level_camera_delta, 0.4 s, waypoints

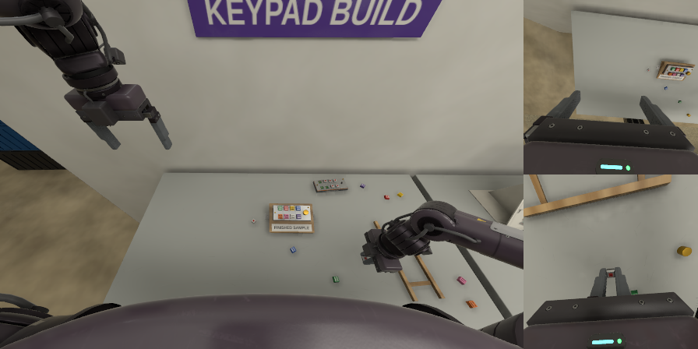R 351 635 147, 0 100 0, -2 0 -100, 15. L -275 264 303, 0 100 0, 100 0 0, 110. Base. Head 0 51. Camera 696, 0 78 62, 100 0 0

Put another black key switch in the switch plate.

R478495657500494499485 L500500501500500500500 B500500500
